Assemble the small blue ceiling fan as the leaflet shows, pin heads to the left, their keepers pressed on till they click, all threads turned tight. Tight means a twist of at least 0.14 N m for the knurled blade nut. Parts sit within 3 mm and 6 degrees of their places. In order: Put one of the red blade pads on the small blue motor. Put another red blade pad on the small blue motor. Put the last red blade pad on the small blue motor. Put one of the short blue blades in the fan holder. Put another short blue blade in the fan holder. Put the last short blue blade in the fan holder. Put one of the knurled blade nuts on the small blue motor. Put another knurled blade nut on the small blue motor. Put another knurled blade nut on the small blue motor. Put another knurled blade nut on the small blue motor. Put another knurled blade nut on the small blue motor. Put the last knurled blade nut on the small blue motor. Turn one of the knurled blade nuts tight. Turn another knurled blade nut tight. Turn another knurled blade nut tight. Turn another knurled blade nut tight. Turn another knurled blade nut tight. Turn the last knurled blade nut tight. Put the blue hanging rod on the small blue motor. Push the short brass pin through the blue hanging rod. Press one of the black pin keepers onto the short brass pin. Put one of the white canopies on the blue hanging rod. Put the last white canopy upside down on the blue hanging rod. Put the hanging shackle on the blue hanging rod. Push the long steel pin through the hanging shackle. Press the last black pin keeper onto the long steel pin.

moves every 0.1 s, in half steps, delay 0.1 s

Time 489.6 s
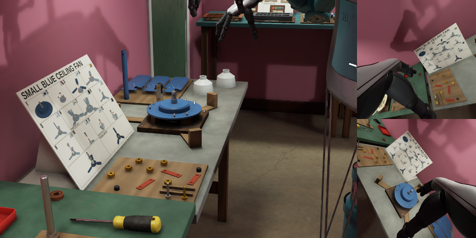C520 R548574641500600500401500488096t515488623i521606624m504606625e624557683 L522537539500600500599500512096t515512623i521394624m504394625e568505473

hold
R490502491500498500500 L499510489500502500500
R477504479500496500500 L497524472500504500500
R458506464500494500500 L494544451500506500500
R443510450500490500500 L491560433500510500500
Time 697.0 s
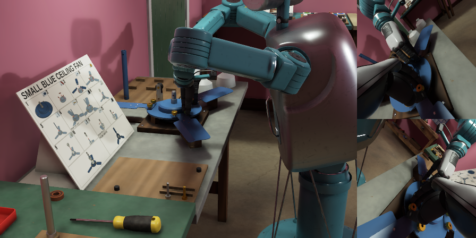C520 R511631653500600500496500400020t515529624i524564625m507565625e552568733 L505631623500600499526499404018t516470624i524436625m507438624e506556532

R501500498500424500500e458534470 L500502500500424500500m499498501
R500500500500418500500 L498500501502416501500m499499500
R500500500500408500500e446520446 L498500501502406501500e481498563
R500502500500398500500 L498500501500396500500t500500501
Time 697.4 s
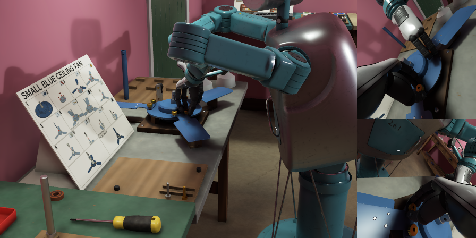C520 R511631653500600500548500412020t515529624i524565625m507565625e542574725 L505631623500600500573500431018t516470624i524436625m506436625e504557540

R500502500502392501500e441510420 L498500499500390500500t500501501e487486612
R500502500502390501500 L500500500500390500500
R500500500502390501500e454498415 L500500500500390500500e499498614
R498500499502394501500 L501502498498392499500m500499501
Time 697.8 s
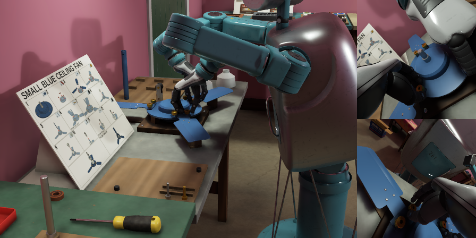C520 R512631653500600499597499474020t515529624i524565625m507565625e531576709 L504631624500600501600500504019t515471624i524436625m506438624e502555563

R498500499502428501500 L501502496496424499500
R498502499501470502500 L502502499498468499500m500498501
hold
Li500499500
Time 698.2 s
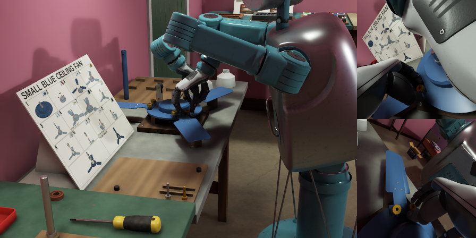C520 R512631652500600499600500506021t515529624i524565625m507565625e529576702 L504631623500600500593500537020t516471624i524436625m506436625e502556571

R500500500502500501500
hold
Rt500505500i500496500m500495500 Lt500495500i500505500m500504500
R499500502500502500500 L500500500500502500500m500505500
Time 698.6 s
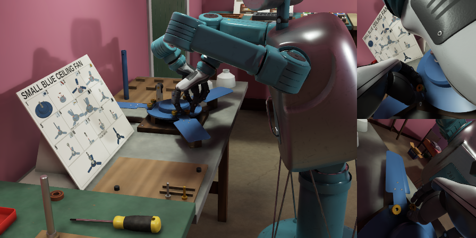C520 R512631652500600500600500506019t515530624i524564625m507564626e528576702 L504631623500600500593500537018t516470625i524436625m506436625e502556571

R499500502500506500500t501500500i500496500m500495500 L500500500500506500500t500495500i499505500m500505500
R500500500500508500500t501504499i500499500m500499499 L500500500500508500500t500495498i499501499m500501499
R500500500500512500500t502514495i499496498m499495497 L500500500500512500500t501487495i499504498m500504497
R500500500500520500500t502524492i499492497m499491495e505494512 L500500500500518500500t501482493i499507497m499507496
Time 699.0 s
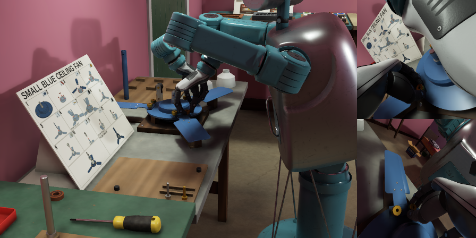C520 R511631653500600500600500500013t515532624i523560625m507560625e529576703 L505631623500600500595500531012t516467624i524439625m506439625e502556570

R500500500500538500500t502524491i499491496m499489495 L498500499500538500500t501481493i498509497m499508496
R502500501500570500500t502525491i498490497m499488495 L498500499500570500500t502476490i498511496m499510495e498488437
R502500499500596500500t503525490e537498572 L498498499500596500500t502476490i498511496
R502498499500608500500i498491497 L498498499500608500500t502475490i498512496m500510496
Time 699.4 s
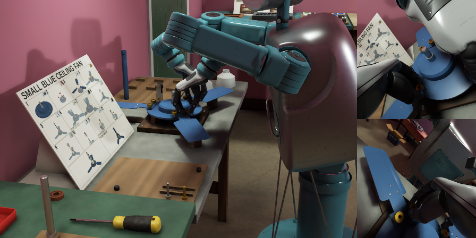C520 R511631653500600501589501455010t513534624i523559624m506559625e533576713 L505631623500600500599500485010t516465624i524441625m505441624e502555558

R501498498498610499500t505523491i499492497m500490495e555492581 L498498499500610500500
R501500498498608499500t504521492i499493497m500491496 L498498499500610500500t502476490i498511496e517514391
R500498500498602499500t504519493m500492497 L500498500502604501500t501477491i498510496m500508496
R501498498498586499500t503518494i498494498m500493497e551476549 L500500500502588499500t501479492i498509497m500508497e522488448
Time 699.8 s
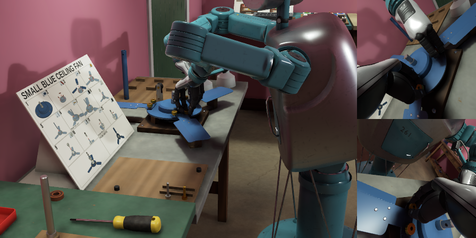C520 R511631653500600501531501405010t514534624i524559624m506559625e545573728 L505631623500600499559499419010t516465624i524441625m505441624e504557536

R501498498498572501500t503517494 L499500502502574499500t501480493m500507497
R501498498498566501500 L499498502500566500500t502481493i499508497
R499500498500564500500t503517494e527448507 L498498501502562501500t502481493
R498500499500562500500i499494498m500493497 L498498501502560501500t502482493i499507497m501507497e488544491
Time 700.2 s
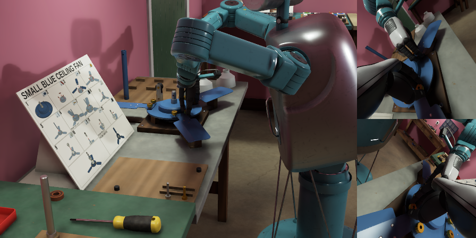C520 R512631653500600500480500402010t514534624i523559625m506559625e553565734 L504631623500600499512499401010t515466624i524441625m505441624e507554533

R498500499500560500500e519426484 L499498502500560500500t501482494m501506498e477582484
R498500499500558500500e513436481 L499500502501562498500t501483494e477592494
R500498500500558500500e507470489 L501498502501560498500t501482494e480578507
R501500498500558500500e497512503 L501498502501558498500
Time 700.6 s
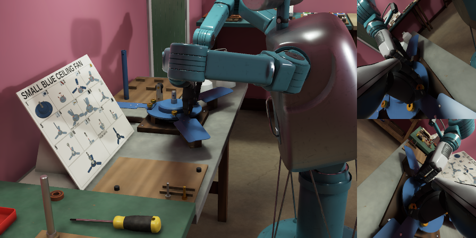C520 R512631653500600501441501419010t514534624i524559625m506559625e556553731 L504631623500600500469500405011t515466624i524441625m506440625e503571531

R500500500500558500500e491536512 L501498502500558500500
R500500500500570500500 L502498501500568500500
R498500499500586500500 L502500501500584500500
R498498499500598500500 L501498502498598499500t500483494i499507498e480520584
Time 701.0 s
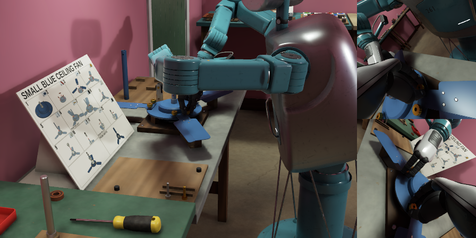C520 R512631653501600500409501458010t513534624i524559625m506560625e552559730 L504631623499600501427500432010t516466624i524440625m506440625e499578540

R498498499500606500500 L501498502498606499500
R498500501502610501500 L504498501498610499500e491504603
R498500501502610501500 L504500501498610499500t500485495i498507498m499506497e498490601
R498498501501590502500 L504498501498590499500i498506498
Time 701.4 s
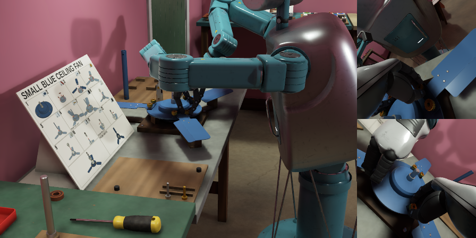C520 R512631652501600499406501534010t514534624i524559625m506560625e538557713 L504631623500600501400500504010t516466624i524440625m506440625e496579560

R498498501502548501500 L504498501498548499500m500505497
R499498502502516501500 Lt500485495
hold
L502498499498502499500
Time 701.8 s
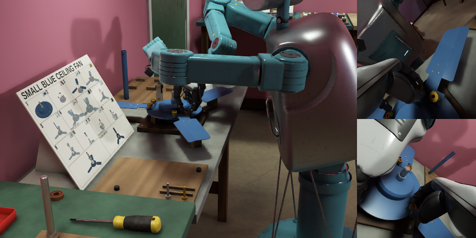C520 R512631652500600499415500553010t514534624i524559625m506560625e535557707 L504631623500600501403500524011t516466624i524440625m506440624e496579565

Rt505517494i498493497m500492496
Lt500484494
R498498501502500499500t502510497i499496499m500496498 Lt500491497i499504499m500503499
R498498499502496499500t499501500i500499500m499500500 L504500499498496499500t500499500i500501500m500501500
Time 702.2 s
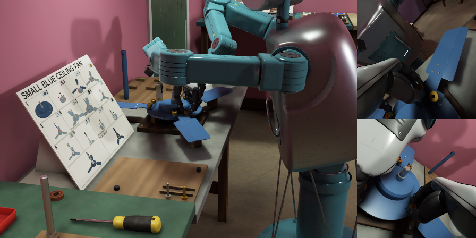C520 R512631652500600500415500553011t515533624i523559624m506559625e535557707 L504631623500600500403500525011t515466624i524440625m506440625e496579566

R500500500500490500500t499500500i500501500m500501500 L502500499498488499500t500501500i500499500m500499500
R499500502500480500500t499499500i500502500m500502500 L502500501500480500500t500501500i500498500m500498500
R499500502500458500500t500499499i500502500m500502500 L502500501500458500500t500501500i500497500m500497500e499496465
R498500499500424500500t500499499i500502500m500503500 L501500498500424500500t500501500i500497500
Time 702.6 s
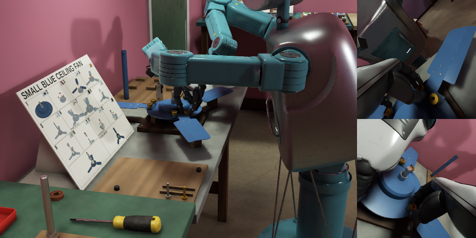C520 R512631653500600500408500538015t514531624i524561625m506560624e537558712 L504631624500600500400500508016t515469625i524438625m506438625e496579562

R500500500501400498500m500504501e559508590 L501500498500400500500m500499500e503492410
R500502500501392498500i501500500 L501500498500392500500t501500499i500499500
R501500502500396500500i500499500e568512578 L500498500500396500500i500501500e516484407
R501500502500406500500t500499500i500501500e556494552 L500498500501406498500i500501500
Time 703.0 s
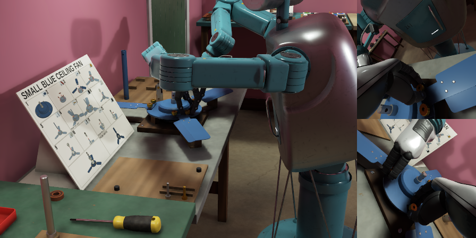C520 R512631652501600501406501465018t514530623i524562625m506564625e550560729 L504631623499600499422499438018t516470624i524436625m506437625e498576543

R500500500498414499500i500501500 L501500498502416499500
R498500499498422499500t500499501e524482512 L501500498502424499500e521466452
R498500499498432499500m501502500 L500500500502432499500e521450468
R498500499498438499500 L500500500500436500500
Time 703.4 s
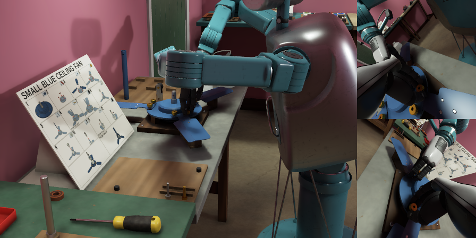C520 R512631653500600501440501420018t514529624i524563625m506562625e556557733 L504631623500600500468500405018t516470624i524437625m506437625e503568532

R498500499500438500500m501503501 L500500500500438500500
R498500501500436500500 L500500500500438500500t500501500i500499500
R500500500500434500500e477550500 L501500498500436500500m500499500e512472501
R500500500500434500500t501500500 L500500500501434498500
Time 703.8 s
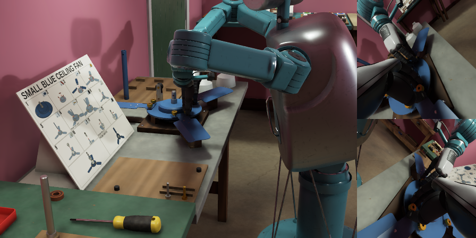C520 R511631653500600500482500402020t514529624i524563625m507565626e553565734 L505631623500600499514500401019t516471624i524436625m507438624e506559531

R501500498500428500500i500501501m500499500 L498500499501428498500m500498501
R500500500500422500500e455532465 L498500501500420500500m500498501
R500502500500414500500 L498502501500412500500m500498501
R500502500500404500500e442522439 L498500501500402500500
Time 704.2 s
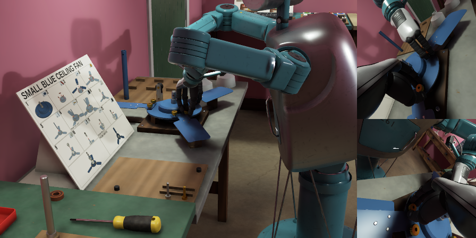C520 R512631652500600500539500408020t515529624i524564626m507564626e544573727 L504631623500600500565499424020t516471624i524436625m507436625e504559537

R500502500500394500500 L499500502500394500500
R500500500502390501500e443506419 L499500502500392500500e486490616
R500500500502390501500 L500500500500390500500
R498500499502392501500e458496418 L500500500498390501500e504502611
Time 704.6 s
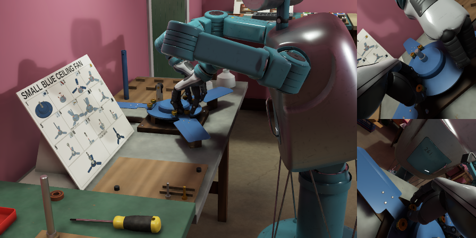C520 R512631653500600499593499463020t515529624i524564626m507564626e532576711 L504631624500600501600500492020t516471624i524436625m507436625e500558558

R498502499502404501500 L501502496496402499500m499500500
R498502499501444502500 L501504496498442499500
R498502499501482502500
hold
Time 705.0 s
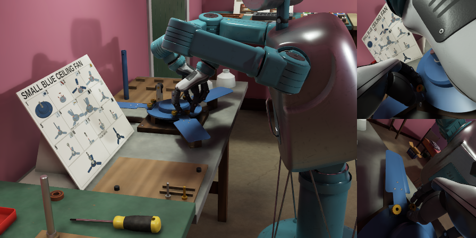C520 R512631652500600499600500506020t515529624i524564626m507564626e528576702 L504631623500600500593500537020t516471624i524436625m506436625e501560570

hold
R499500502502502501500t500504500i500495500m500495500 Lt499498501i500503500m500504500
R499500502502504501500t500505500i500494500m500494500 L502500501500504500500t499497501i500504500m500505500
R500500500500506500500t500505500 L502500501500508500500t500496500i500504500m500505500
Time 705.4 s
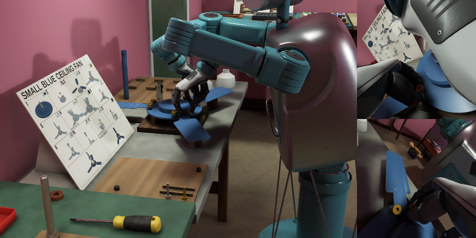C520 R511631653500600500600500505015t515531625i524561626m507561626e529576702 L504631623500600500593500536016t515470625i524438625m506438626e501560570

R500500500500510500500t501504499i499498499m499498499 L500500500500510500500t500499500i499500500m500501500
R500500500500518500500t501510497i499496498m499496497 L500500500500516500500t501491498i499503499m500504498
R500500500500530500500t501511496i499495498e507496519 L500500500500530500500t502483494i499507497m499508496
R502500501500560500500t501509497i499496498 L500500500500560500500t502478492i499510497m499510495e499490450
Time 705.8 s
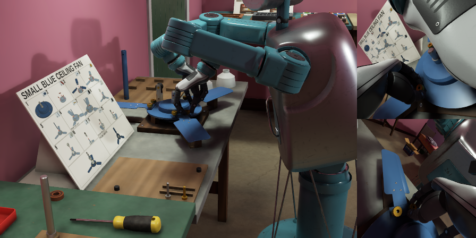C520 R511631653500600500600500491012t515533624i524559625m506559625e529576705 L504631623500600500597500523012t516467624i524440625m506440625e500559567

R502500501500590500500t501510497i499495499 L500500500500590500500t501485495i499507498m500507497
R500498500500606500500t502513496i499494498m500495498e545496580 L498498499500606500500t500485495m500508497e503500389
R500498500500610500500t503517494i498493497m500493497 L498500499501610498500t500482493i498508497m500509496
R500498500498610499500t503518494i498492497e561486580 L500500500500610500500t500480493e518512387
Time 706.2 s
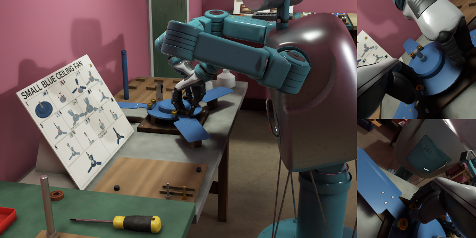C520 R511631653500600501569501427011t514533624i524559625m506559625e538575720 L505631623500600499588499453011t516467624i524441625m506440625e501559547

R500498500498606501500i498491497m500492497 L500500500500606500500
R500498500498592501500t503519493e556474554 L500498500502594499500e526492434
R500498500498578499500 L500500500502580499500t501481493
R500498500498570499500t502517494 L500498500500572500500t501482493
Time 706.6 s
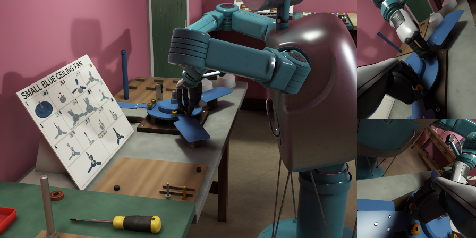C520 R511631653500600501507501400010t515534624i524559625m507559625e549570732 L505631623500600499537499407011t515466624i523441625m506440625e506558532

R501498498500566500500e532448513 L498498499500566500500
R500498500500564500500t502516495i498492497m499493497e526428497 L498498501502562501500e494528492
R500498500500564500500t501515495m499494497 L498498501502562501500
R500500500500562500500t501514495e514432479 L499498502500562500500
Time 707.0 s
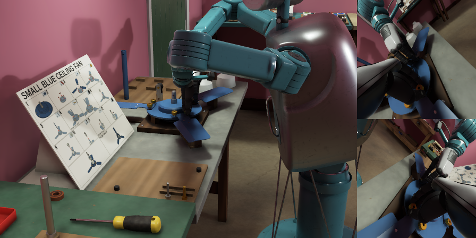C520 R512631653500600501460501408010t515534624i524559625m506559625e555556732 L504631623500600500491500400011t516467624i523441625m506440625e505563531

R500500500498558499500e507464487 L499498502500560500500t500480493
R500498500498556499500e501510504 L499498502500558500500
R500498500500556500500t502516494e491540512 L501498502500558500500
R500500500500566500500 L499498502500566500500
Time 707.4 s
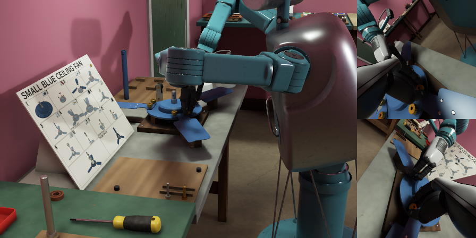C520 R512631653500600501426501432010t514534624i524559625m506560625e555556732 L504631623500600500451500413011t516467624i523441625m506440625e501571534

R498498499500584500500t503517494i498491497m500492497 L499498502499584502500
R498498499500598500500 L501498502499598502500e478524581
R498498499499604502500t502517494m500492496 L501498502500606500500t499481493
R498498501499608502500 L501498502500608500500e488510600
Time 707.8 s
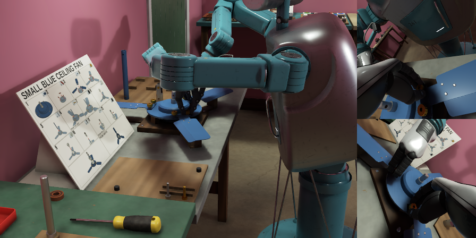C520 R512631652500600500400500503010t515534624i523559625m506559625e545557723 L504631623500600501404501472011t516467624i523441625m506440625e497577549

R498498501500610500500t501517494m500493497e436490404 L501498502498610501500
R500498500500594500500 L502498501498594501500
R500498500502552501500 L502498501498554501500
Rt502516495i499492497
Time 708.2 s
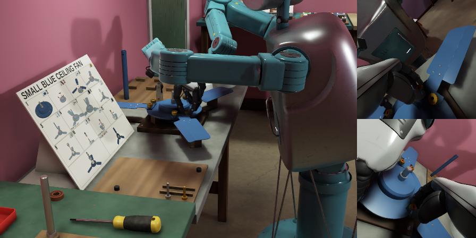C520 R511631653500600500415500553010t514534624i523559625m506559625e535557707 L504631623501600501403501524011t515467624i523441625m506440625e497578565

Rt502514495i499493497m500494497
R500498500500500500500t502509497i499495498m500496498
hold
Rt501506498i499497499m500498499 L502498501t499489497i500504499m500505498
R500498500500496500500t500501500i500499500m500499500 L502498501500496500500t500498500i500501500m500501500
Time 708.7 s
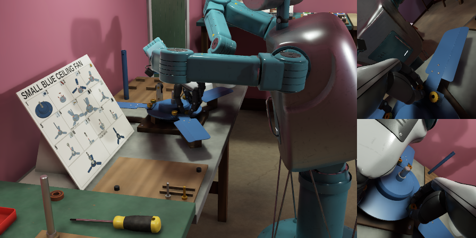C520 R511631653500600500416500554012t514533624i524559625m506560625e535557707 L504631623500600500403500525012t515467624i523441625m506440625e497578566

R499500502500490500500t500499500i500501500m500501500 L502500501500490500500t500501500i500499500m500499500
R499500502500480500500i500501500m500501500 L502500501500480500500t500501500i499498500m500498500
R500500500500462500500t500499500i500502500m500502500 L502500501500462500500t500501500i500498500m500498500
R500500500500428500500t500498500i500502500m500503500e537498564 L500500500500428500500t500501499i500498500m500498500e500492438
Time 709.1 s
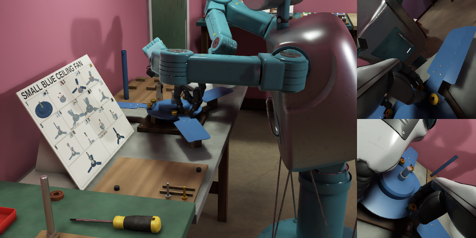C520 R511631653500600500406500533015t514531624i524561625m506560625e537557711 L505631624500600500400500502017t515470625i523439625m506438625e496578562

R500500500499402498500m500504501 L498500499500402500500
R502500501501392498500m500504501e569512591 L499500498500392500500
R502500501500394500500m500501500 L500500500501396498500m500499500
R500500500498404499500i500501500m500501500e556496552 L500500500501406498500e519476420
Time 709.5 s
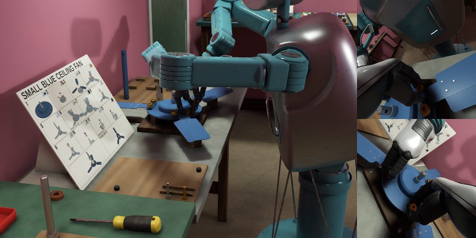C520 R512631653500600501406501466019t514529624i524562625m506564625e550558728 L505631624500600499421500439019t515471624i523438625m506437625e498576543

R499502502498414499500i500502500 L498498499502414501500i500499500
R500500500498424499500t501500500e524480511 L499498498502422501500e516482463
R498500499498432499500m501503501 L501500498502432499500t500500501e520456462
R496500499500436500500e499526512 L501502498500436500500
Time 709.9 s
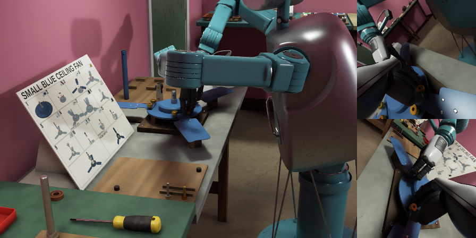C520 R512631653500600500439500421019t515529624i524564625m506562625e556555732 L505631624500600500467500406020t515471624i523437625m506436625e502569532

R498500499500438500500m501504501 L500498500500438500500i500499500
R500504500501438498500m500504501 L500500500500438500500
R500502500500436500500 L501500498500438500500m500499500e510464503
R502500501500436500500m500499500 L500502500501436498500
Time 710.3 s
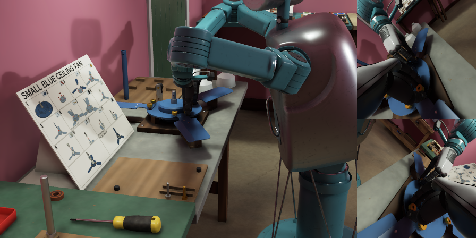C520 R511631653500600500481500402021t515529624i524564625m507566626e553566734 L505631623499600499512499401019t515471625i523436625m507437625e506557532

R500500500500432500500 L498502499501430498500
R500500500500422500500e457532468 L496502501500422500500m500497501
R500502500500416500500 L497502503500416500500
R498500499500406500500 L498500501500404500500
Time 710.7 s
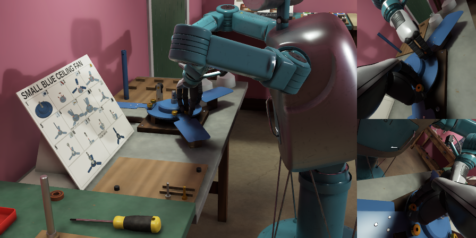C520 R512631653500600500535500406020t515529624i524564625m507564625e545574728 L505631623500600500562500422020t515471625i523436625m507436625e504558537

R498500499500396500500e438514428 L498500501500394500500e480490600
R500500500502392501500 L499500502499390502500
R500502500502390501500e448500416 L500500500498390501500m500501500e495492621
R500502500502390501500 L500500500498390499500
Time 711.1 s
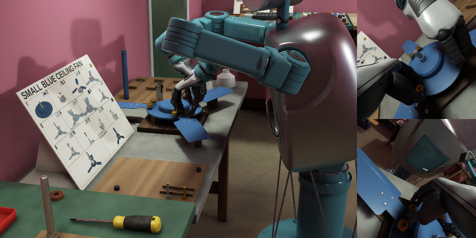C520 R512631653500600499591499459020t515529624i524564625m507564625e533576712 L504631624500600501599500488021t515471625i523436625m507435625e501556558

R498500499501398502500e468494427 L501502496498396499500e504508594
R498500499501436502500 L502504494498432499500
R498500499504476501500
hold
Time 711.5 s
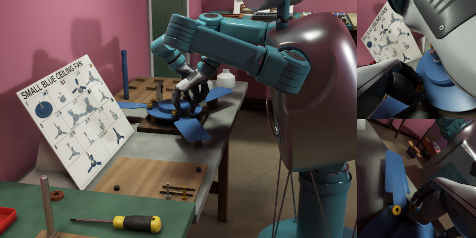C520 R511631653501600499600499506020t515529624i524564625m507564625e529576702 L504631623500600501593500537020t515471625i523436625m507436625e501557571

L500500500498500499500
hold
Rt500498500i500502500m500502500
hold
R500498500
R501484502
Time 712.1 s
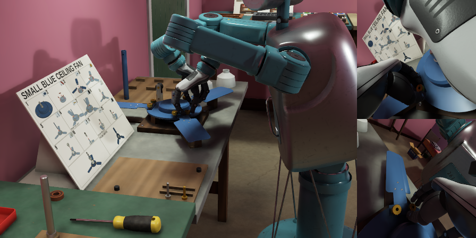C520 R511631653500600500600500506023t515528624i524566625m507566625e528576702 L504631623500600500593500537020t515471625i523436625m507436625e501557571

R509470505499504502500
R535476516499522502500
R565492528500540500500e541490581
R583504537499552498500e556498600
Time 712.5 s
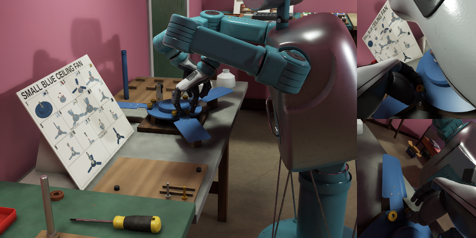C520 R516627655499600500600501496024t515527624i524566625m507566625e533573711 L504631623500600500593500537020t515471625i523436625m507436625e501557571

R591508541499556498500e573500606
R589510540501554498500
R578510533500548500500
R556512523499536498500
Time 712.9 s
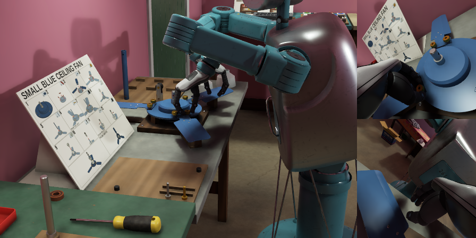C520 R535628663499600501591501458024t515527624i524566625m507566625e548574732 L505631624500600500593500537020t515471625i523436625m507436625e501557571

R535510516499522498500
R517506507499510498500
hold
hold
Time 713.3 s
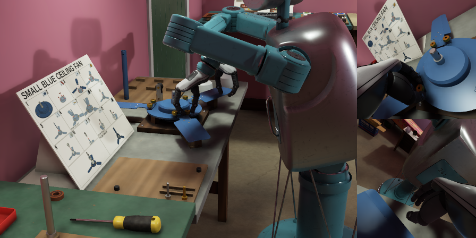C520 R541630666500600500584500445024t515527624i524566625m507566625e554575737 L505631623500600500593500537020t515471625i523436625m507436625e501557571

R500500500500500500500
R500504500
R498516499
R498528499
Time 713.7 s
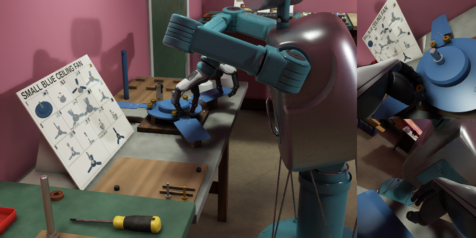C520 R541630666500600500584500445024t515527624i524566625m507566625e554576736 L505631623500600500593500537020t515471625i523436625m507436625e501557571

R498526501e495506497
R499518502
R497510503
R495504505
